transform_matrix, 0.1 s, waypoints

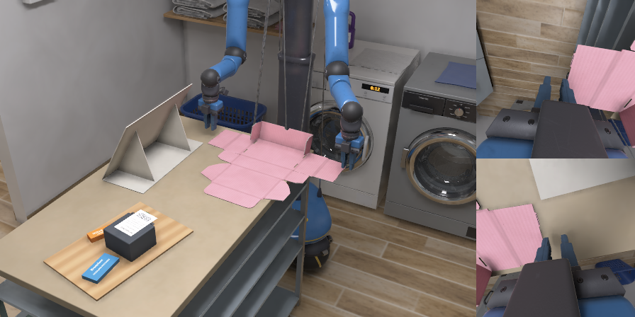R 441 -191 46, 0 -3 -100, -13 -99 3, 22. L 522 424 46, 0 3 -100, -13 -99 -3, 20. Base. Camera 2319 762 1169, -78 -34 -52, -40 92 -1
right matrix: 0.991 -0.131 -0.004 0.441 -0.131 -0.991 -0.032 -0.191 0.000 0.032 -0.999 0.046; gripper: 0.022
left matrix: 0.991 -0.133 0.003 0.522 -0.133 -0.991 0.032 0.424 -0.001 -0.032 -0.999 0.046; gripper: 0.020
base: 0.000 0.000 0.000

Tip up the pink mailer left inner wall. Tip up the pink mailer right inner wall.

right matrix: 0.991 -0.131 -0.003 0.441 -0.131 -0.991 -0.032 -0.191 0.001 0.032 -0.999 0.031
left matrix: 0.991 -0.132 0.021 0.522 -0.133 -0.991 0.033 0.424 0.017 -0.035 -0.999 0.026
